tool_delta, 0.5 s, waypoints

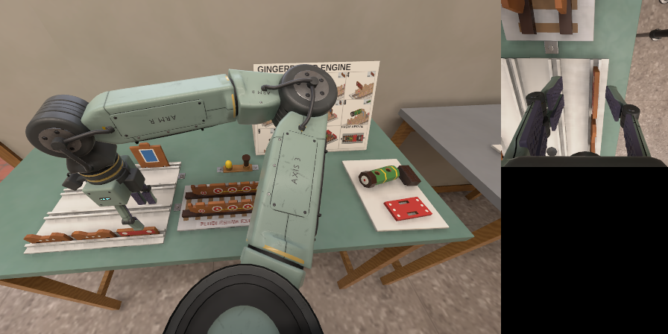R -260 413 231, 1 100 0, 8 0 -100, 57. Base. Head -5 48. Camera 500, 0 74 67, 100 0 0

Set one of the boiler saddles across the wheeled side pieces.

R363519510500499500500 B500500500
